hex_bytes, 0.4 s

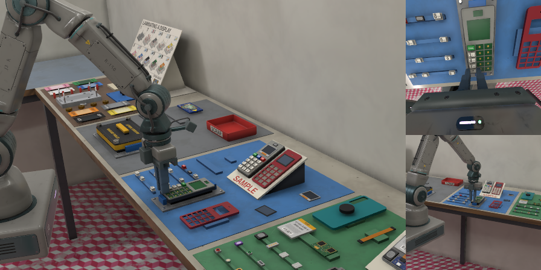R -141 592 1185, 0 100 0, 46 0 -89, 13. Base. Camera 631, -3 36 93, 100 7 0

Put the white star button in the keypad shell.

800800800800800800D60800800800
